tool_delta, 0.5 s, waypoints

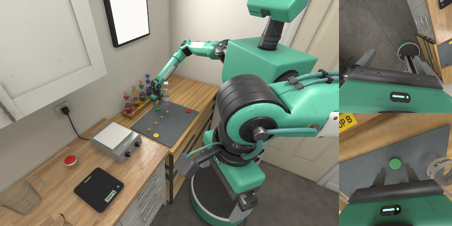R -112 872 1169, 0 100 0, 64 0 77, 56. L 101 343 172, 0 100 0, -30 0 95, 110. Base. Camera 932, -1 64 77, 100 1 0

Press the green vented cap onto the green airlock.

R500499528 L500500500500500500500 B500500500
